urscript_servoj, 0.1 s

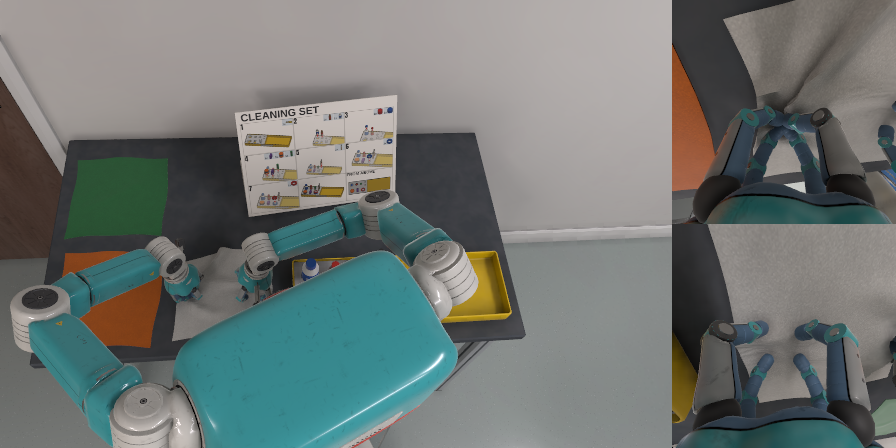R joints 50 19 -74 98 49 -81 63, 338 -13 814, 5 12 -99, 92 38 9, 42, tips 0 -31 121, 24 0 120, 0 25 120, -26 0 121. L joints 69 37 -95 93 -101 57 4, 401 125 812, -6 -12 -99, 37 -92 9, 0, tips 0 6 118, 8 0 119, 0 -6 118, -4 0 117. Torso joints 521. Base. Camera -194 159 2167, 39 -29 -87, -48 -87 8
servoj([0.8677, 0.3385, -1.2997, 1.7180, 0.8623, -1.4219, 1.0919]) # right
rq_move(169) # right
set_thumb([0.000, -0.031, 0.121]) # right
set_index([0.024, 0.000, 0.120]) # right
set_middle([0.000, 0.025, 0.120]) # right
set_ring([-0.026, 0.000, 0.121]) # right
servoj([1.1971, 0.6465, -1.6567, 1.6270, -1.7616, 0.9901, 0.0627]) # left
rq_move(255) # left
set_thumb([0.000, 0.006, 0.118]) # left
set_index([0.008, 0.000, 0.119]) # left
set_middle([0.000, -0.006, 0.118]) # left
set_ring([-0.004, 0.000, 0.117]) # left
set_torso([0.521])
set_base([0.000, 0.000, 0.0000])

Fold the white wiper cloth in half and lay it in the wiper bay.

servoj([0.8619, 0.3443, -1.3017, 1.7204, 0.8531, -1.4120, 1.0914]) # right
rq_move(252) # right
set_thumb([0.000, -0.019, 0.116]) # right
set_index([0.013, 0.000, 0.113]) # right
set_middle([0.000, 0.014, 0.113]) # right
set_ring([-0.014, 0.000, 0.113]) # right
servoj([1.1976, 0.6472, -1.6567, 1.6286, -1.7624, 0.9900, 0.0642]) # left
set_thumb([0.000, -0.015, 0.100]) # left
set_index([-0.025, 0.000, 0.086]) # left
set_middle([0.000, 0.025, 0.087]) # left
set_ring([0.024, 0.000, 0.089]) # left
set_base([0.000, 0.000, -0.0002])
